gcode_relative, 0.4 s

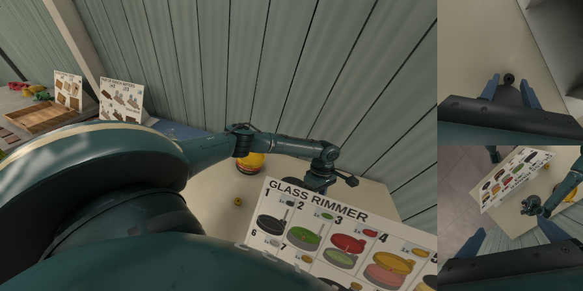R 478 -61 1342, 0 0 -100, 0 100 0, 110. L 550 36 892, -10 -32 -94, -96 29 1, 44. Base. Head 50 41. Camera 84 64 1417, 49 57 -66, 76 -65 0

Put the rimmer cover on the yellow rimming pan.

T2 G91 G1 X-1.1 Y-2.7 Z-30.8
